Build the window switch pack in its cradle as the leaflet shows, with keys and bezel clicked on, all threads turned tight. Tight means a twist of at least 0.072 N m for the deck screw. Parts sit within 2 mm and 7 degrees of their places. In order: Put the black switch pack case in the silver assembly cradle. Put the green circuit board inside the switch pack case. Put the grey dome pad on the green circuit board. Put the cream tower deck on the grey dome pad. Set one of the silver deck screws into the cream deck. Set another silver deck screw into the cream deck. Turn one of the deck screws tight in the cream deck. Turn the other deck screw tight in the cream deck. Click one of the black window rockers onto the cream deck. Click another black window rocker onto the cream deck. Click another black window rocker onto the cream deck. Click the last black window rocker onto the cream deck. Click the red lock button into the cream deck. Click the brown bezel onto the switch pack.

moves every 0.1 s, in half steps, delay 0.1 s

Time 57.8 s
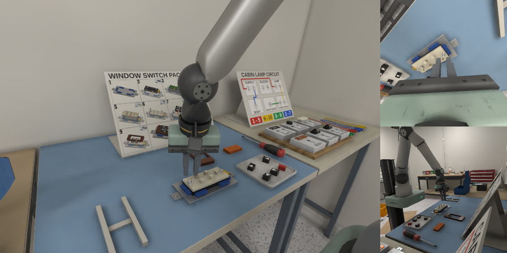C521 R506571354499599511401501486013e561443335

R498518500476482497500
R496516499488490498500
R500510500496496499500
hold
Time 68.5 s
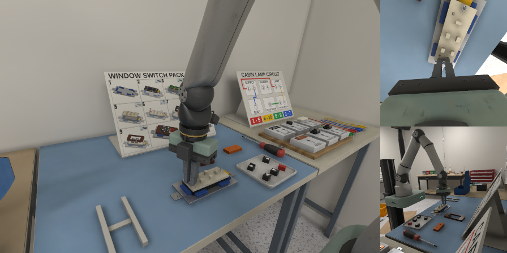C521 R506579354500600501571500429008e532442316

R499502496500610500500
R499502496500610500500
R498502498500602500500
R498502498498562502500
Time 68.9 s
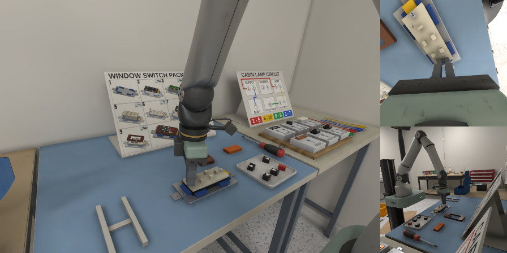C521 R506579354500600500497500400008e526443311

R496502497500520500510
R496502497500502500506
hold
hold
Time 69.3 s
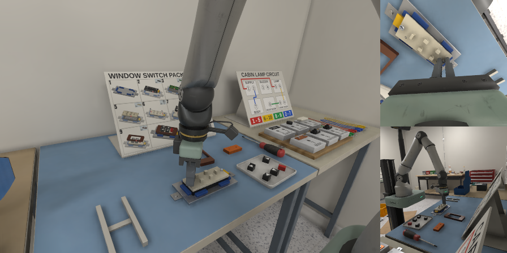C521 R506579354500600500487500401008e525443310

hold
hold
R500500500
hold
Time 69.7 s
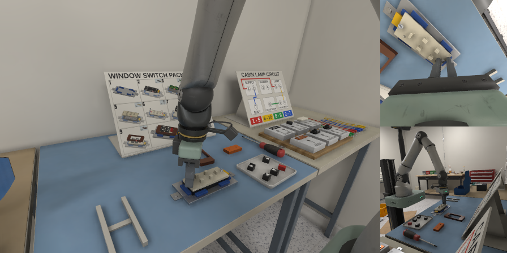C521 R506579354500600500488500401014e525443310

hold
hold
R500498500500454500500
R500494500500406500500
R502494500500392500500
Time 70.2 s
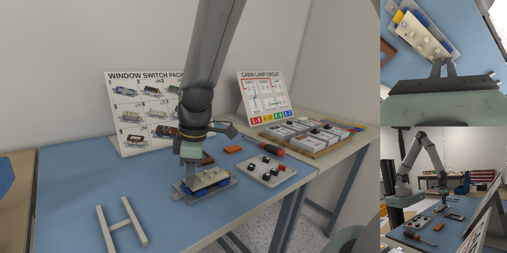C521 R506578354500600500523500403014e528442312

R500498500500390500500
R500500500500390500500
R500500500500390500500
R500500500500390500500
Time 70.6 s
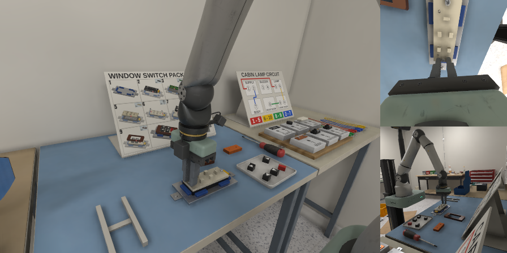C521 R506578354500600500588500452014e534441317

R500500500500390500500
R500500500500390500500
R500500500498390500500
R500500500498390500500
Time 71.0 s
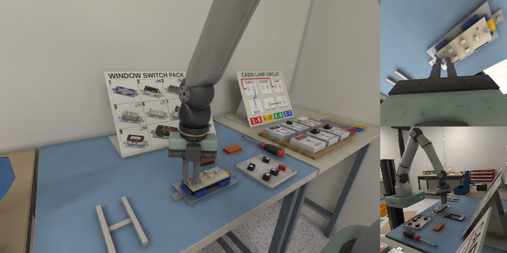C521 R506578354500600500594500534014e540441322

R500500500500390500500
R500500500500390500500
R500500500500390500500
R500500500500390500500e531506529
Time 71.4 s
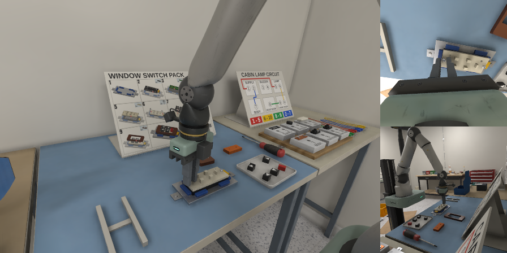C521 R506578354500600500537500593014e545442328

R500500500500392500500
R500500502500392500500
R500500500500390500500
R500500498500390500500
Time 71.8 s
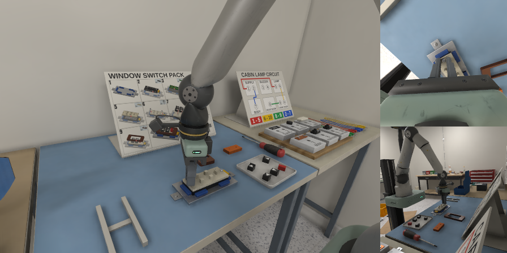C521 R506578354500600500456500590014e552444334

R500502500500390500500
R500500500500390500500
R500500500500390500500
R500504500500390500500
